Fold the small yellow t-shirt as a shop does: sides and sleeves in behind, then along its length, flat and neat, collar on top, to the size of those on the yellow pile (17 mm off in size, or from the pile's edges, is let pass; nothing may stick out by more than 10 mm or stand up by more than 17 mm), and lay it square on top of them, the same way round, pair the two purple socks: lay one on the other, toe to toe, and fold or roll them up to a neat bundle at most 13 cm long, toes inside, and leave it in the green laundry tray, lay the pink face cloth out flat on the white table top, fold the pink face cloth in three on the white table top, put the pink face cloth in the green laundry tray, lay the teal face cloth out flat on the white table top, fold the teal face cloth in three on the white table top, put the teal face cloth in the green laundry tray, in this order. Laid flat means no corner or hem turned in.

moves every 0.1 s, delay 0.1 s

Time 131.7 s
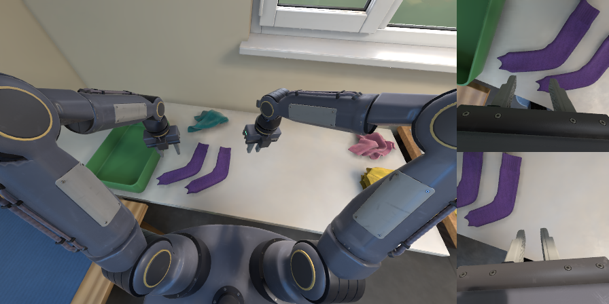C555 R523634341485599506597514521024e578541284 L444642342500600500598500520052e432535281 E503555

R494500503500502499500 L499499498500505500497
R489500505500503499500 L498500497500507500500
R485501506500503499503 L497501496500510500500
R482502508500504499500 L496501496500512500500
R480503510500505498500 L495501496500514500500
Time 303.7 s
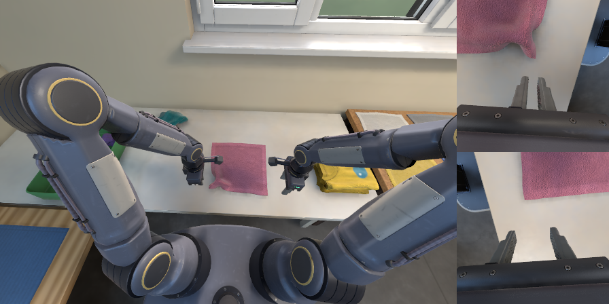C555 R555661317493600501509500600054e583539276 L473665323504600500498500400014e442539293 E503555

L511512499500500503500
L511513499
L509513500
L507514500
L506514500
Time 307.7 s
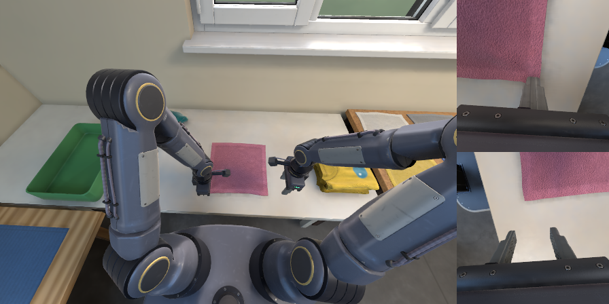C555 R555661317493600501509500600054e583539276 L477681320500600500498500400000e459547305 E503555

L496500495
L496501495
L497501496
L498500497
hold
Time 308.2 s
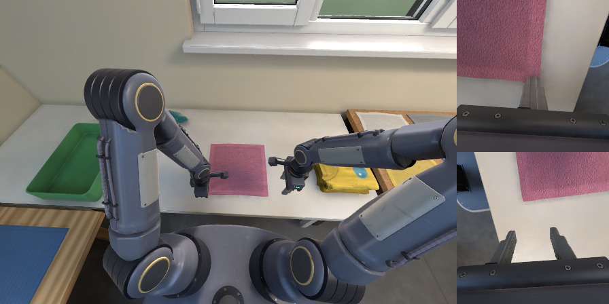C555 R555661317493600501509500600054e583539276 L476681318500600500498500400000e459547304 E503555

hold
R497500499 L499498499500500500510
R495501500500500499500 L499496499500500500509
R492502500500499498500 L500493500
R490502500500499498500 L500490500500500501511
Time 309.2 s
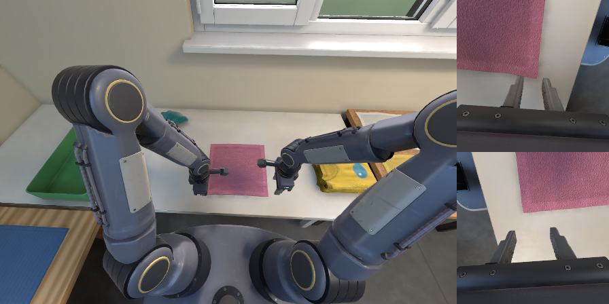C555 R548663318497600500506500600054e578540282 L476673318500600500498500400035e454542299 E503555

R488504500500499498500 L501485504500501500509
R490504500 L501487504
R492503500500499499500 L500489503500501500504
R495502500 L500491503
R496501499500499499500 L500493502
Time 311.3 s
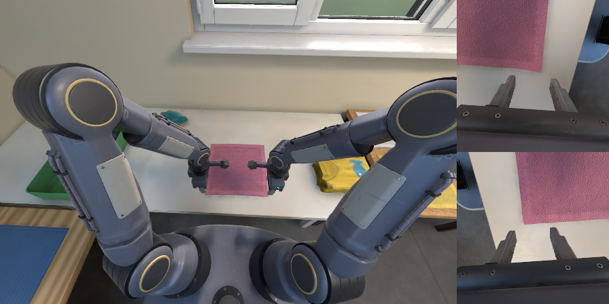C555 R542666318500600500504500600054e573542288 L476666321500600499496499400055e447539294 E503555

R499510500 L501509500
R499513499502500500500 L502513500502500500497
R498515499 L502516500
R498517498502500500497 L503518499502500500500
R498517499502500500500 L502517499502500500496
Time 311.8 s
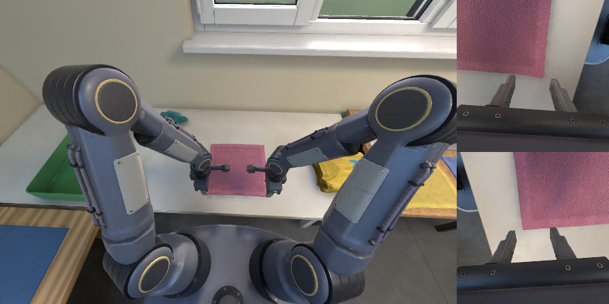C555 R541672318500600502504498600054e569544293 L477672321499600502496502400052e452541298 E503555

R498515499 L502514499
R498511499501500500500 L501510499501500499500
R499507500 L501507500
R500503499501500500500 L500504499501500500500
hold
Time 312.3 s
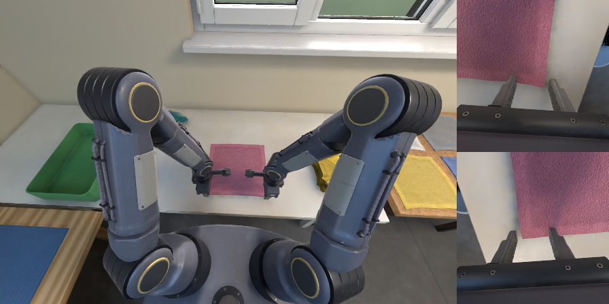C555 R541678318500600504504496600051e563547299 L478678321500600503496503400051e459545302 E503555

hold
hold
R500500499 L500500499
R500502499 L500501499
R500503499 L500503499
R499504499 L500504500
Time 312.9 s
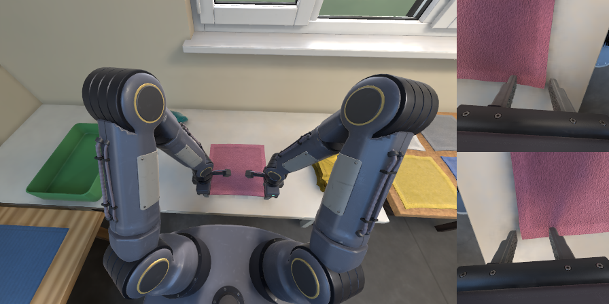C555 R541679318500600505504495600051e562547299 L478679321500600504496504400051e460545302 E503555

R499504500 L500505500
R500504500 L500504499
R500504499 L500504499
R500504499 L500504499
R500504499 L500504499
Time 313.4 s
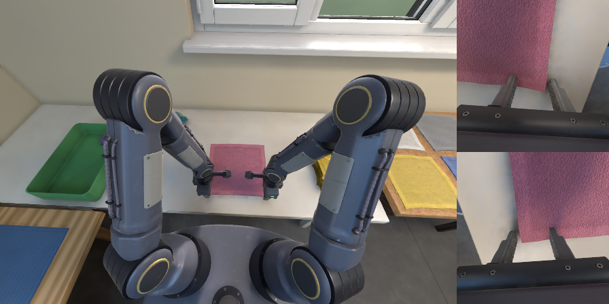C555 R541681318500600505504495600051e560548301 L478681321500600504496504400051e462547304 E503555

R500499499 L500499499
hold
hold
hold
hold
hold
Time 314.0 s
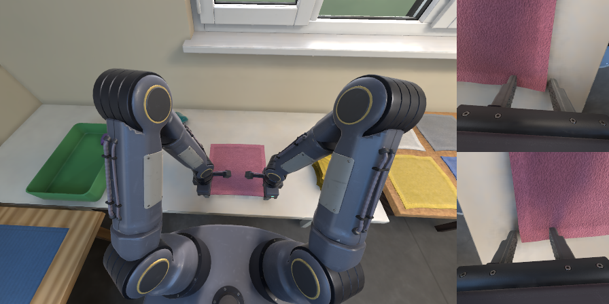C555 R541681318500600505504495600051e560548301 L478681321500600504496504400051e462547304 E503555

hold
R500501499
L500501499
hold
R500501499499500500500
L500501499
R500501499500500500493 L500501500500500500493
R500501501 L500501501
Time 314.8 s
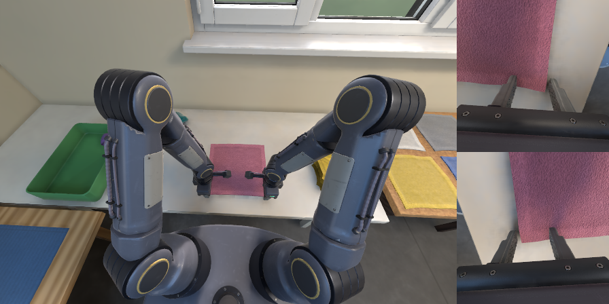C555 R541681319500600504504496600050e561548301 L478681321500600504496504400051e462547304 E503555

R500501502500500500487 L500501502501500499490
R500501503501500500500 L500501503501500499490
R500501503501500500482 L500501504501500500490
R500501502 L499501503500500500491
R500501503500500500494 L500501503501500500490
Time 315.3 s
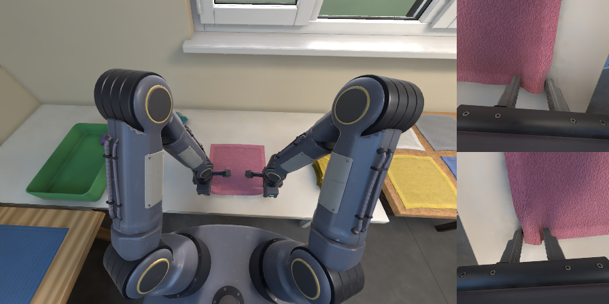C555 R541681320500600506504494600032e560548301 L478681322501600506496506400040e463547304 E503555

R500501503501500500500 L500501502501500500494
R500501503501500500494 L500501503501500500490
R500501503 L500501503
R500500503501500500494 L500501503500500500495
R500501503 L500501503
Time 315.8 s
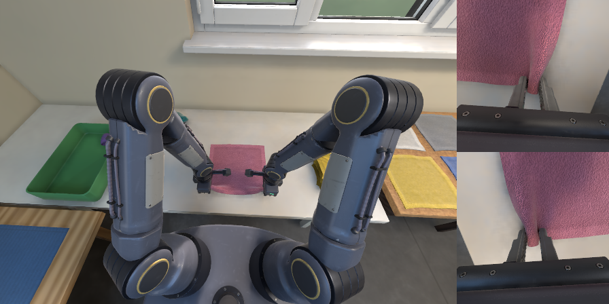C555 R541681322500600507504493600020e560548302 L478681324501600507496507400020e463547305 E503555

R500501503500500500493 L499501503500500500493
R500501503500500500493 L499501503500500500493
R500501502500500500495 L500501502500500501494
R500500502500500500495 L500501501500500500494
L500501501500500500494
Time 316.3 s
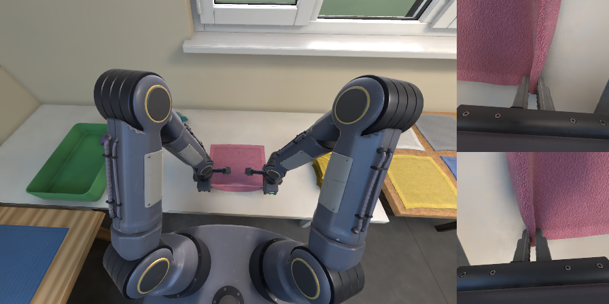C555 R541681323500600508504492600008e560549302 L478681326500600507496507400011e462548305 E503555

R500501500
hold
hold
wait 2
R500499500 L500499500
R500497501498500500500 L500497501499500500500
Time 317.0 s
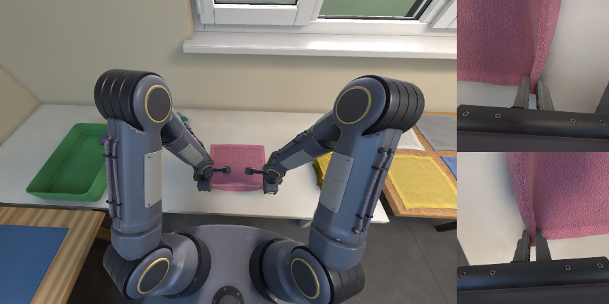C555 R541681324500600508504492600008e561549302 L478681326500600507496507400010e462548305 E503555

R500494503497500499500 L499494502498500500500
R501492504497500499500 L499491504497500500500
R501490505497499500500 L499489505497500500500
R501489505496500500500 L500489505496500500500
R501489506494500500500 L500490506494500501500
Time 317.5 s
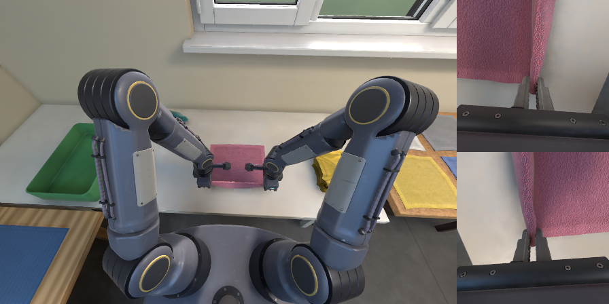C555 R541678325501600503504497600008e567549300 L478678328500600503496503400010e455547305 E503555

R500490507492500500500 L500490507492500501500
R500491508491500501500 L501490508491500500500
R500491508490500501500 L501490509491500500500
R500492509490500500500 L500492509491500500500
R500492509491500500500 L500493509490500500500
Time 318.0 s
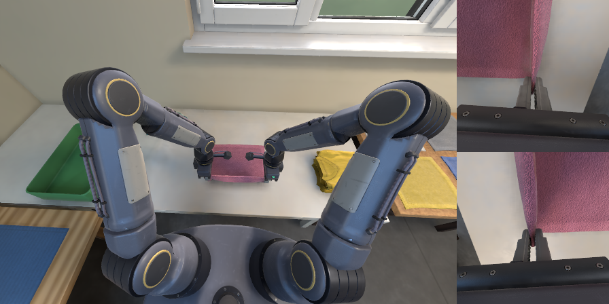C555 R541673329500599489504511599008e574552301 L478673332499599490496490401005e447549307 E503555

R500495509491500500500 L500495509490500500490
R500497509491500500500 L500497508491500501500
R500499509490500500500 L501499508491500501500
R500500508490500501500 L500501509490500500500
R500502508490500501500 L500502508490500500500
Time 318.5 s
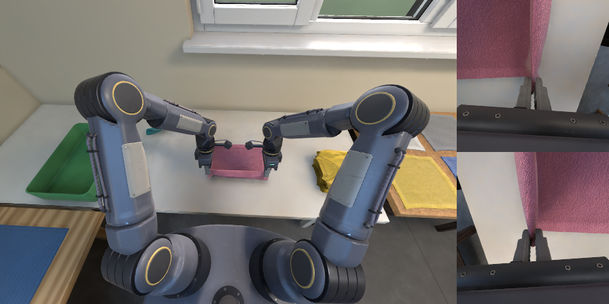C555 R541671335500596472504528596007e575558307 L478670337498596473496473404005e445555313 E503555

R500502508491500500500 L500502508491500500500
R501502508491500500500 L501502508491500501500
R500503507491500500500 L500502508490500501500
R500504507491500500500 L500504507490500500500
R500505508491500500500 L500505507491500500500
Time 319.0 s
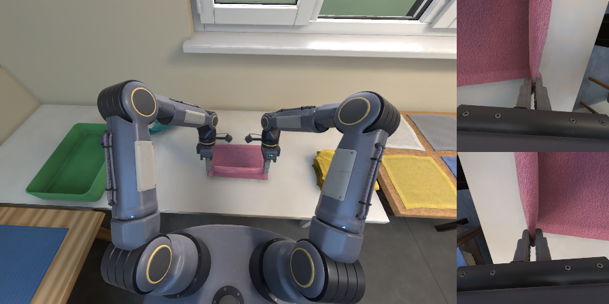C555 R542672339499590456504544590007e574568315 L478672342498590456496456410005e447564321 E503555

R501507507492500501500 L500507507492500500500
R501509507492500501500 L500509507492500501500
R500509506493500500500 L500510506492500501500
R500509505494500500500 L500509505493500500500
R500507503495500500500 L500507503495500500500
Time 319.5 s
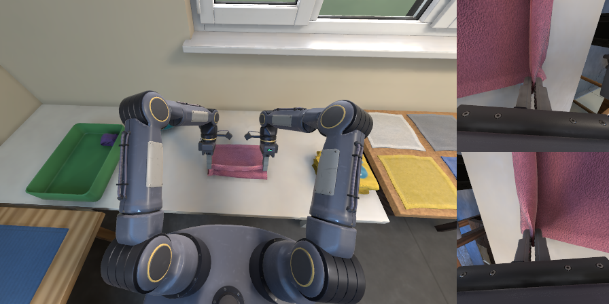C555 R542676343498582443503557582005e571579321 L479676346497582443497443418005e449576328 E503555

R500505502497500500490 L500505501497500500500
R500502500498500500500
hold
L500499500
hold
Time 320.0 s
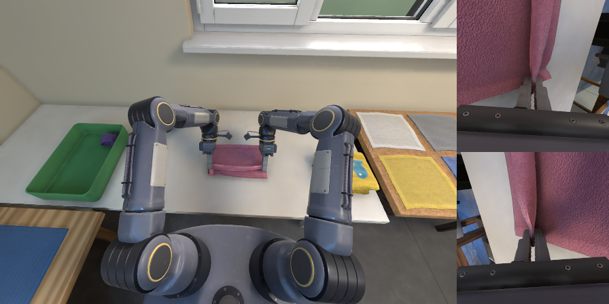C555 R542678344498579438503562579005e570584324 L479678347497579439497439421005e450581330 E503555

hold
hold
R500498497500500500513 L499498496500500500513
R499496495500500500525 L499496494500500500525
R499495493 L499494493
R499495493500500500535 L500494493500500500533
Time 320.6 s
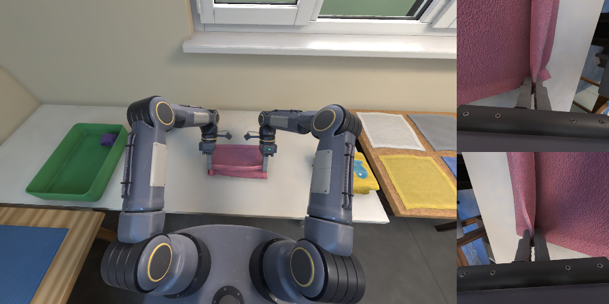C555 R542678344498579438503562579005e570583324 L478678346497579439497439421007e450580330 E503555

R500495494 L500495494
R500495494500500500522 L500496495500500500507
L500498496
R500499497 L500499497
R500499498 L500499498
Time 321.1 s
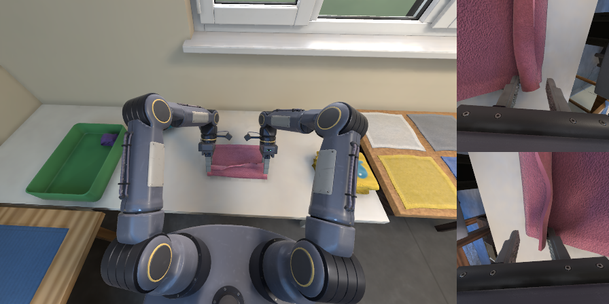C555 R542676341498579438503562579042e571580322 L478676344497579439497439421042e449578329 E503555

hold
hold
hold
R500499502 L500499502
R500499505501500500500 L500499506
R500499510 L500499510501500500500
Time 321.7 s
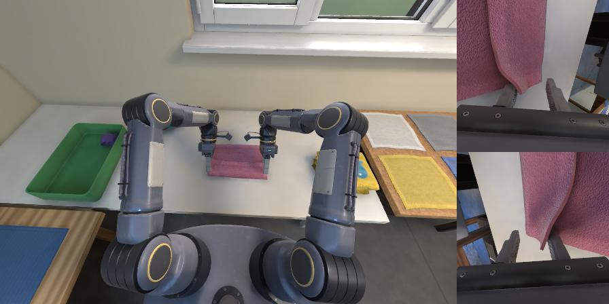C555 R542675341498579438503562579042e571580322 L478675344497579439497439421042e449578329 E503555

R500498513502500500500 L500498513502500500500
R500498516502500500500 L501497516502500500500
R501497518503500500500 L501497518503500500500
R501497519503500500500 L501497518503500500500
R501496519504500499500 L500496518504500500503
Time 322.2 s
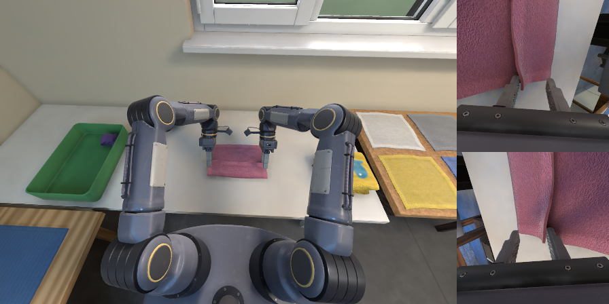C555 R542675349498581441503559581043e569583324 L479675351497581441497441419042e450580330 E503555

R501495518507500499500 L500495517507500500500
R501494518510500500503 L500494517510500500500
R502493518512500500500 L500493517512500499500
R503493518512500499504 L500493517512500499500
R502493518512500499500 L500493517512500499500
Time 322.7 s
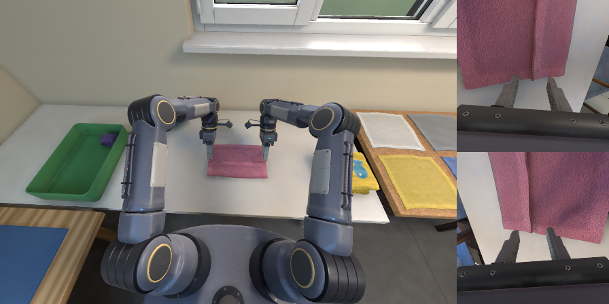C555 R543672359498588452503548588043e568581323 L479672361498588453496453412045e451578329 E503555

R502494518512500500505 L500494516512500500503
R501495517513500500500 L500494516512500500500
R501495517513500500500 L501495516513500499500
R501496516514500499500 L501496517514500499500
R501497516514500499500 L501497516514500499500
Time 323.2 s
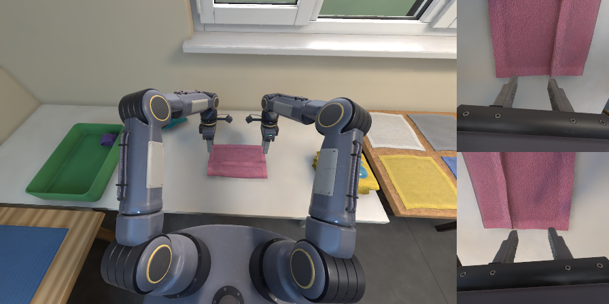C555 R544670369499596473504527596048e569575320 L479669370499596473496473404048e450572326 E503555

R501497514512500500500 L501497515513500500500
R501498512510500500503 L501498512510500500500
R501498509508500499500 L501499508508500500500
R500499506506500499500 L500499506506500500500
hold
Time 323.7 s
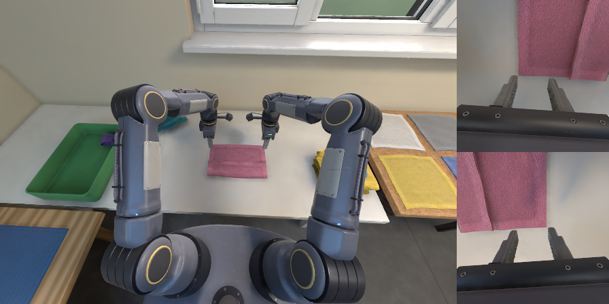C555 R544669376500600493504507600048e570570317 L480669378499600493496493400048e450567323 E503555

R500499500501500500500
hold
hold
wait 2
R500502499 L500501500
R499504499 L500504500
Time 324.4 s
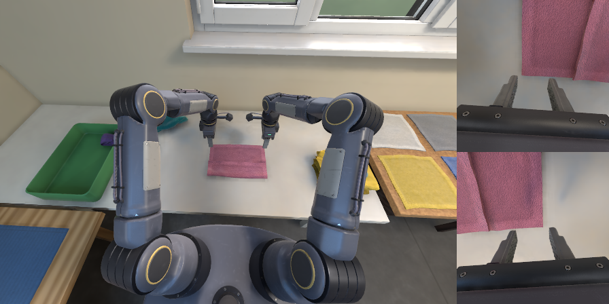C555 R544669377500600495504505600051e570570317 L480669378499600495496495400048e450566322 E503555

R499507499 L500507499
R499509499 L501509499
R499512499 L501512499
R499513499 L501513500
R499512499 L501512500
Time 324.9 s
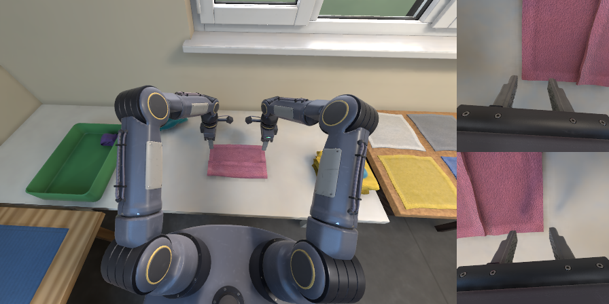C555 R544674377500600495504505600051e569572318 L480673379499600495496495400048e451569324 E503555

R499511499 L501511500
R499508499 L501508499
R499505499 L500505499
R500502499 L500502499
L500501499
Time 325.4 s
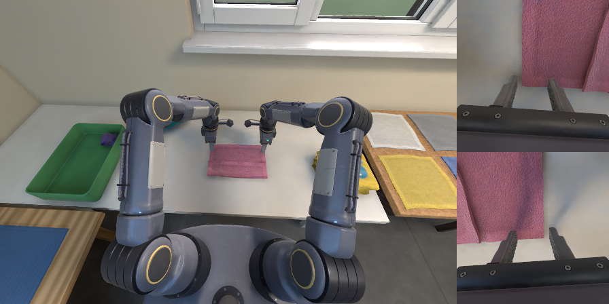C555 R543678377500600495504505600051e569575320 L481678379499600495496495400048e452572326 E503555

hold
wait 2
R499501499 L500501499
R500503499 L500503499
R500504499 L499504499
R500504499 L499504499
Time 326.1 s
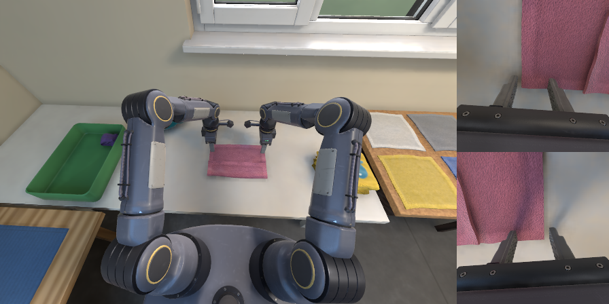C555 R543679377500600495504505600051e569575320 L481679379499600495496495400048e452573326 E503555

R500504499 L500503499
R500504499 L500504499
R500504499 L500504500
R500499499 L500499499
hold
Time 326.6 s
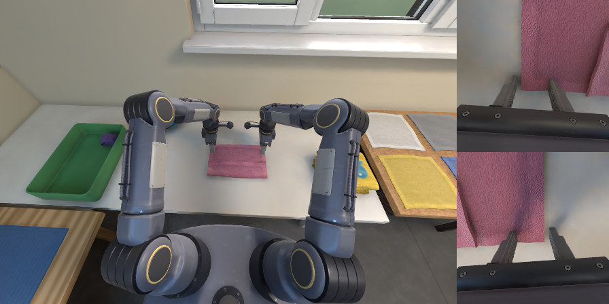C555 R543681377500600495504505600050e568577321 L481681379499600495496495400048e452574327 E503555

hold
hold
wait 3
R500500499501500501500 L500500500501500499500
R500501499
L499501499
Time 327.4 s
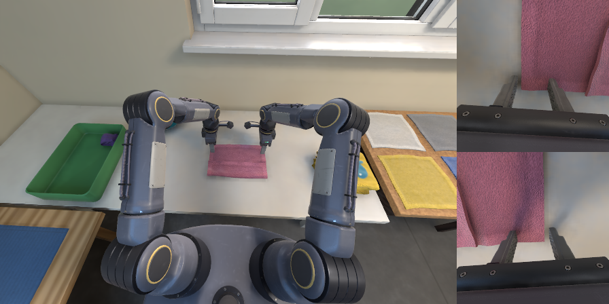C555 R543681377500600496504504600050e569576321 L481681379500600496496496400048e452574327 E503555

L499502499
hold
R500501499500500500494 L500501499500499500496
R500501498 L500501497
R500501496500500500487 L499502496500500500490
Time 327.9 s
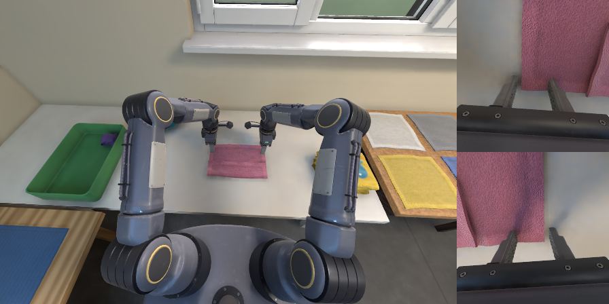C555 R543681377499600496504504600050e569576321 L481681379500600496497496400048e452574327 E503555

R500501495 L499501495499501500500
R500501495499500500482 L499501495499500500484
R500501496 L500501496
R499502496499500500494 L500501496499500500494
R499501495 L500501495
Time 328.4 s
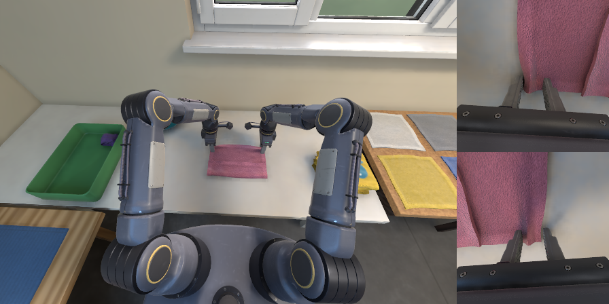C555 R543681375499600494504506600027e569576321 L481681377500600495496495400027e451573326 E503555

R500501496499500500494 L499502495499500500495
R500501495 L499501494
R500502495499500500494 L499501495499500500494
R499501494 L500501495
R499501495500500500492 L500502495500500501493
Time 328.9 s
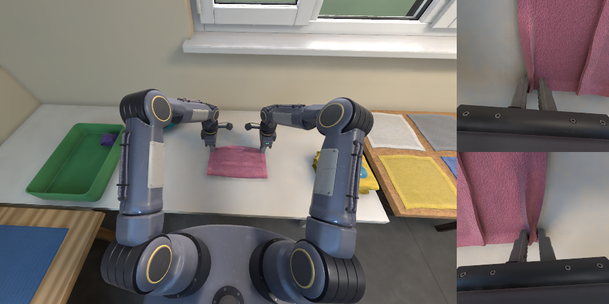C555 R543681374499600493504507600016e570575320 L480681376501600493496493400015e451573326 E503555

R500501495500500500492 L500501494500500501493
R500502495500500500494 L499502495
R500501496500500500494 L498502497
R500501497500500500494
hold
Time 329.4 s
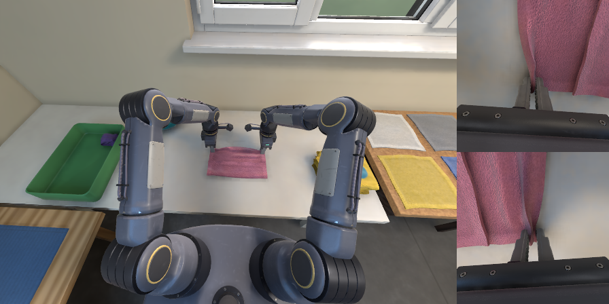C555 R543681372499600493504507600012e570574320 L481681374500600493496493400007e451572326 E503555

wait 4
R500499497 L499499497
R500497496500500499500 L499497497501500500500
R500494496501500499500 L499494496502500500500
R500491495503499499500 L499491495503501500500
R500488494503499499500 L499489494503501500495
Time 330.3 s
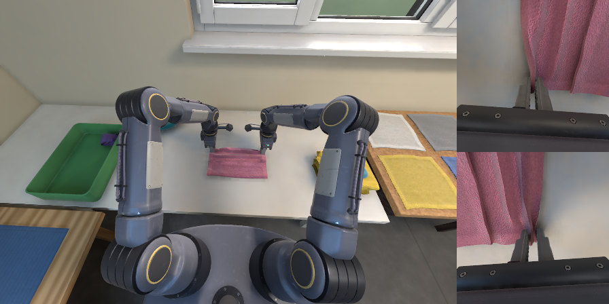C555 R543679371500600494504506600012e570573319 L480679373500600495496495400007e450570324 E503555

R500487493503500500500 L500487493504500500500
R499488492503500500500 L500488492504500500500
R499489492504500500500 L500489492504500500500
R499493495 L499493495
R500497497
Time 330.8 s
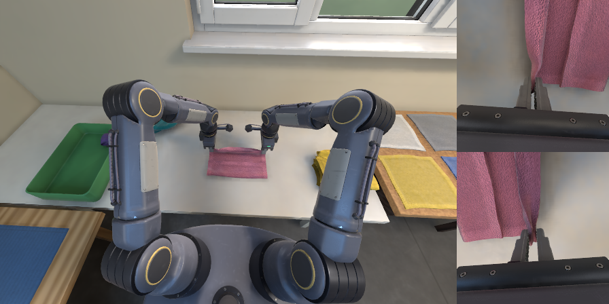C555 R543674368500600501504499600012e571565314 L480674370500600501496501400005e450563320 E503555

hold
hold
hold
hold
R500495496502500499500 L500495495503500500500
R499490492505500499500 L499490491505500500500
